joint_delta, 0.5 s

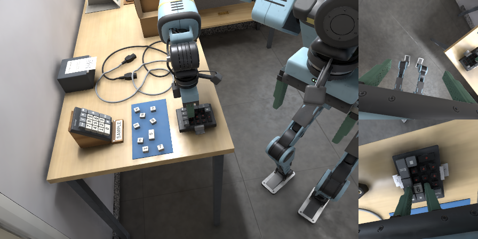R joints -24 119 43 122 95 -68 -91, 433 -321 41, 0 0 -100, 57 82 0, 26. L joints 150 15 -88 96 -63 96 -97, 432 13 271, 0 0 -100, 0 -100 0, 110. Torso joints 328. Base. Camera 787 105 663, -37 -52 -77, -73 68 -10

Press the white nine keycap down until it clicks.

R489526518487513502510500 L500500500499500500500500 B500500500
